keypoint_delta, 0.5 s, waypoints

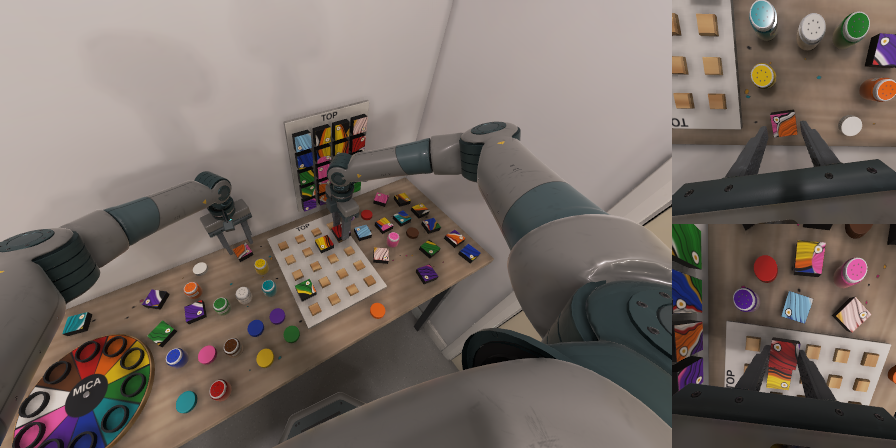R 18 702 557, 0 100 0, 47 0 -88, 49. L -319 710 501, -2 100 2, -79 0 -61, 60. Base. Camera 1584, 0 77 64, 100 0 0

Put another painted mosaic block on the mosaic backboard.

R499508501504501491494501509 L500511500498499502499499501 B500500500
